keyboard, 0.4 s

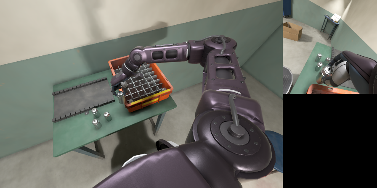R -101 455 309, 2 97 -24, -99 -1 -11, 17, tips 14 18 105, 15 59 106, 6 37 53, -8 34 48, -18 34 44. Base. Head -33 56. Camera 662, 0 83 56, 100 0 0

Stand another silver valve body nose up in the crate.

> d87 w41 e7 x15 thumb 1 0 -1 index 0 -1 0 little 0 1 -1
